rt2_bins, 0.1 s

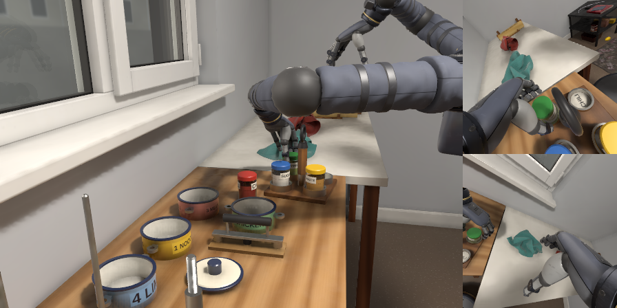R 431 -89 332, 0 0 -100, 100 0 0, 96, tips 15 -12 123, 21 106 124, 4 106 125, -13 107 122, -28 104 102. L 501 133 84, -19 -5 -98, -26 96 0, 72, tips 15 -3 125, 21 -90 126, 4 -90 125, -13 -90 121, -28 -91 108. Camera -39 1083 413, 60 -75 -28, -78 -62 -3

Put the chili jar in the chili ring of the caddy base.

0 128 128 128 128 128 128 0 128 128 128 128 128 128 128 128 128 128 128 128 128 128 128 128 128 130 128 128 128 62 128 128 128 128 128 128 128 128 128 128 128 128 128 128 128
